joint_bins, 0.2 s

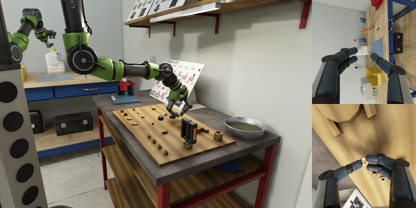R joints 45 -4 89 -19 -44 -152, 372 -547 886, 4 -7 -100, -45 89 -8, 6, tips 0 -12 130, 12 11 131, -12 12 131. L joints 20 8 124 0 -99 0, 611 412 1242, 90 33 -30, -29 -10 -95, 30, tips 0 24 145, 12 -23 146, -12 -23 146. Torso joints 802. Base. Camera -504 -705 1223, 91 29 -30, 31 -95 1

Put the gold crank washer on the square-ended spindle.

108 124 149 117 105 145 0 128 128 128 128 128 128 128 128 128 128 128 128 128 128 128 61 128 128 128 128 128 128 128 128 128 128 128 128 128
